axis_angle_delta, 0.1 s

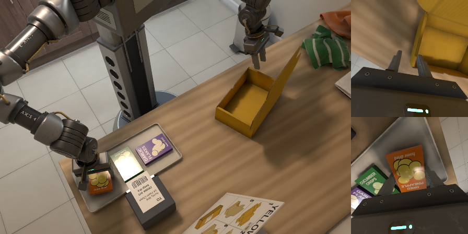R 313 -559 885, -1 0 -100, -64 -77 1, 75. L 521 142 968, 34 1 -94, 4 -100 0, 40. Base. Camera 789 -677 1825, -37 41 -83, 79 61 -5

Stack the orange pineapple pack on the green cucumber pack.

right position: 0.3 0.5 2.0; gripper: 7.2
left position: 0.0 0.0 0.0
base: 0.0 0.0 0.0
